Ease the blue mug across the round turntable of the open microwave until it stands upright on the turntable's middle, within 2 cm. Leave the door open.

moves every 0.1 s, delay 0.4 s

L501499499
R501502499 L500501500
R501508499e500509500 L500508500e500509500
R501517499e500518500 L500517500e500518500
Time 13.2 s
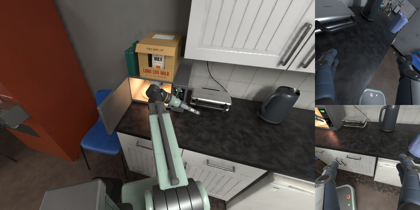C542 R644610264501554584600500498126t500425646i512574647m488574647e620585208 L548629387586551504529458414126t500575645i512426647m488426647e500601360

R500526500e500527500 L501526499e500527500
R500533500e499532500 L501532499e500532499
R500532500e500532500 L501531499e500531500
R501530499e500529500 L500529500e500529500
R501525499e500526500 L500525500e500526500
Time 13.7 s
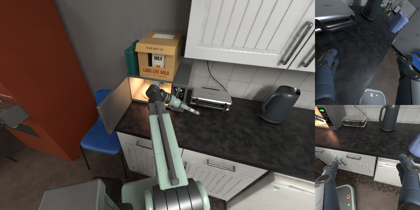C543 R642616262502554584600500498126t500425646i512574647m488574647e617590206 L546634386586551504529458414126t500575645i512426647m488426647e498606359

R501527499e500528500 L500527500e500528500
R500526499e500528500 L501527499e500528500
R500523500e500524500 L501522499e500525500
L501514499
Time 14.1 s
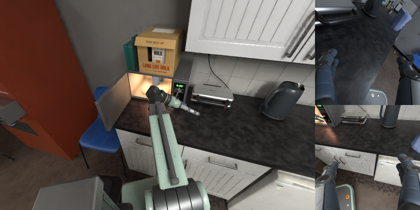C542 R642619267502554584600500498126t500425646i512574647m488574647e618593211 L547637391586551504529458414126t500575645i512426647m488426647e499609364

hold
hold
R501501499
hold
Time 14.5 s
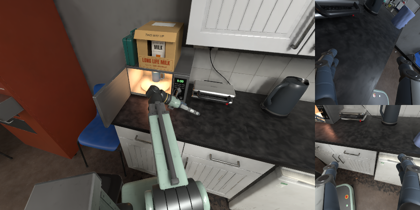C542 R640615260502554584600500498126t500425646i512574647m488574647e616590204 L545633384586551504529458414126t500575645i512426647m488426647e497606357

hold
hold
L491499506502497500500t500490500i500511500m500511500
L480500513505493500500t500488500i500512500m500512500
L467500523508488500500t500489500i500511500m500511500
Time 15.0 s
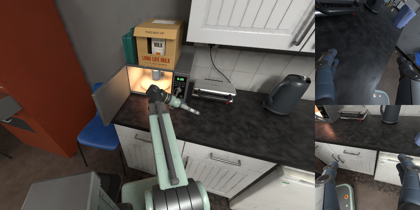C541 R642614265502554584600500498126t500425646i512574647m488574647e618589209 L547633389586551503529458414126t500575645i512426647m488426647e499604362

L457501531511484500500t500492499i500510499m500510499
L450501538512481500500t500493500i500504500m500504500
L447502543513480500500i500504500m500504500
L446502547513480500500t500501501i500503501m500503501
L446502550513480500500t500492502i500511501m500511501
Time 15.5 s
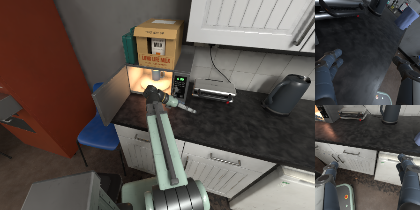C541 R642614265502554584600500498126t500425646i512574647m488574647e618589209 L540633393585551513536462415108t500563646i512438647m488438647e493605361

L448502552513480500500t500499500i500501500m500501500
L450502553513479500500t500488500i500508500m500508500
L453503554514479500500t500502498i500496499m500496499
L455502556514479500500
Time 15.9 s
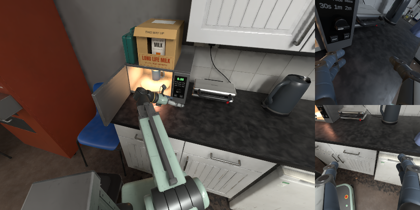C541 R642614265502554584600500498126t500425646i512574647m488574647e618589209 L524633408580547537553473419098t500559646i512444647m488444647e482608362

L459503558514479500500
L462503561513478500500
L467504563513478500500t500501500
L472504566513478500500i500499500m500499500
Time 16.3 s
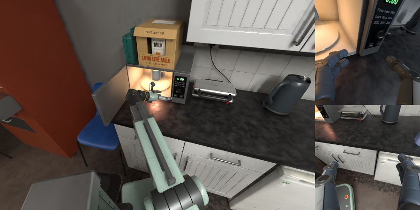C541 R642614265502554584600500498126t500425646i512574647m488574647e618589209 L508634425570540560569484430087t500553646i512448647m488448647e475612367

L479504568513478500500
L485505568513479500500
L492505564512481500500
L497506558509485500500
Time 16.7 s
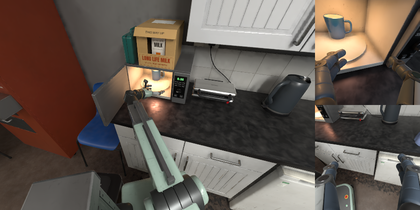C541 R642614265502554584600500498126t500425646i512574647m488574647e618589209 L496635445554530579583493445095t500557645i512445647m488445647e472618375

L501504548506490500500
L503503537
L503501523
hold
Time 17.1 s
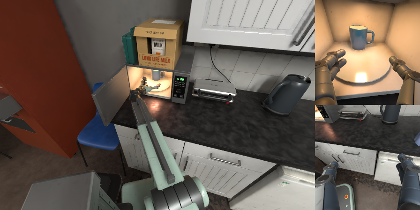C541 R642614265502554584600500498126t500425646i512574647m488574647e618589209 L490637467536518592593499464096t500557645i512444647m488444647e477625389

hold
hold
hold
hold
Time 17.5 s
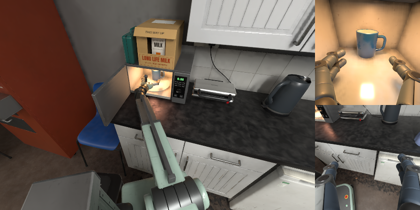C541 R642614265502554584600500498126t500425646i512574647m488574647e618589208 L490638478530515594595500470096t500557645i512444647m488444647e479627397

hold
L502498499
L502497499
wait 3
L501500507
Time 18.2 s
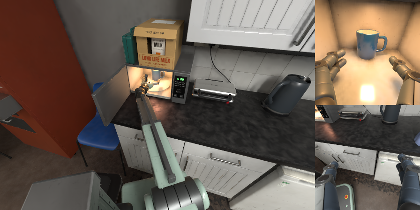C541 R642614265502554584600500498126t500425646i512574647m488574647e618589209 L490638479530514594595500470096t500557645i512444647m488444647e479627397

L502501515
L505502526500501500500
L507502533
L509502538
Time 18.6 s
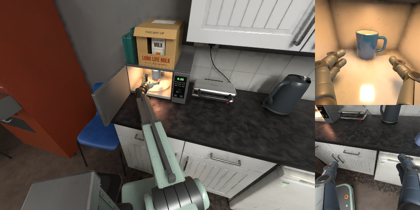C541 R642614265502554584600500498126t500425646i512574647m488574647e618589209 L490638479530514594595500470096t500557645i512444647m488444647e479627397

L510501539t500498500i500501500m500501500
L511500536t500494500i500503500m500503500
L511499530t500499500i500501500m500501500
L508498523t500495501i500504501m500504501
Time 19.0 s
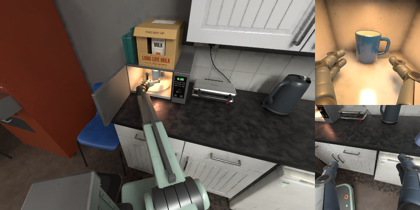C541 R642614265502554584600500498126t500425646i512574647m488574647e618589209 L492638487530514594595500469096t500557645i512444647m488444647e480627404

L506498516t500501500i500501500m500501500
Lt500501500i500500499m500500499
Li500499500m500499500
Li500499500m500499500
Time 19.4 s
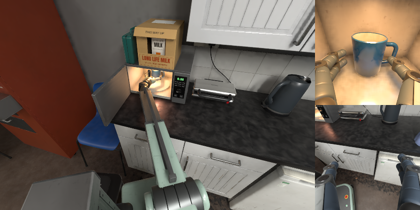C541 R642614265502554584600500498126t500425646i512574647m488574647e618589208 L495639499531515594595500469091t500554645i512446647m488446647e482628417

Lt500494500i500507500m500507500
Lt500487500i500512500m500512500
Li500512500m500512500
Li500511500m500511500
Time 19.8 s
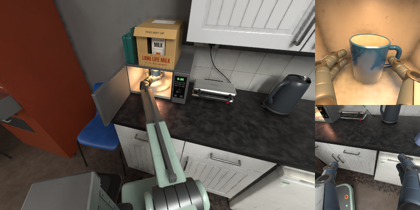C541 R642614265502554584600500498126t500425646i512574647m488574647e618589208 L496639501530514594595500469091t500555646i512447646m488447646e483628419

Lt500507500i500501500m500505500
Lt500503500i500503500m500502500
Lt500493500i500507500m500505500
Lt500482498i500515498m500514498
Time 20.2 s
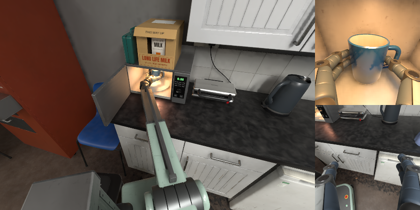C541 R642614265502554584600500498126t500425646i512574647m488574647e618589208 L496639501530514594595500469072t500545646i512456647m488457647e483628419

Lt500481498i500516498m500515498
Lt500482498i500517498m500516498
Lt500481498i500517498m500516498
hold
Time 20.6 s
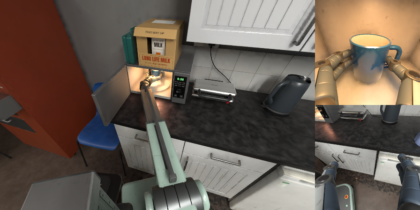C541 R642614265502554584600500498126t500425646i512574647m488574647e618589208 L496639501530514594595500469069t500546646i512459647m488460647e483628419

hold
L500499495
L499499491
L498499484
L497499479
L497498475
L496498474
L496499473
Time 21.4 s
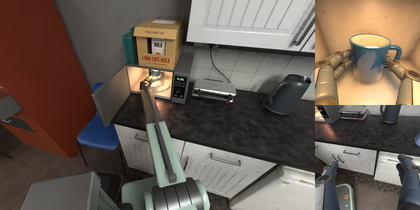C541 R642614265502554584600500498126t500425646i512574647m488574647e618589208 L496639500530514594595500469069t500546646i512460647m488461647e483628417

L496499474
L497499478
L498498482
L499499488
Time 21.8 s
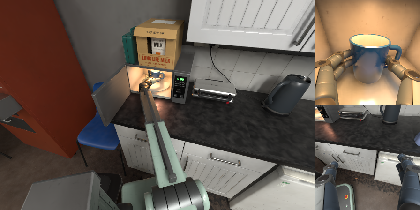C541 R642614265502554584600500498126t500425646i512574647m488574647e618589208 L495639493530514594595500469069t500546646i512460647m488461647e482628410

L500499493500501501500
hold
hold
L501498499500500500500
